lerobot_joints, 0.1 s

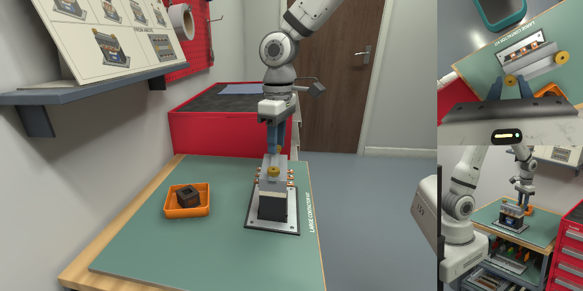R joints 12 16 122 0 42 7, 476 -86 955, 0 0 -100, 32 95 0, 34. Torso joints 483. Base. Camera 429 458 1199, 31 -86 -40, -95 -31 -7
{"j1.pos": 11.8, "j2.pos": 16.2, "j3.pos": 121.7, "j4.pos": 0.2, "j5.pos": 42.0, "j6.pos": 7.0, "grip.pos": 31, "t1.pos": 483.2, "forward.pos": 0.0, "left.pos": 0.0, "turn_left.pos": 0.0}

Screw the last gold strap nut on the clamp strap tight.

{"j1.pos": 11.8, "j2.pos": 16.2, "j3.pos": 121.6, "j4.pos": 0.2, "j5.pos": 42.1, "j6.pos": -23.6, "grip.pos": 31, "t1.pos": 483.2, "forward.pos": 0.0, "left.pos": 0.0, "turn_left.pos": 0.0}
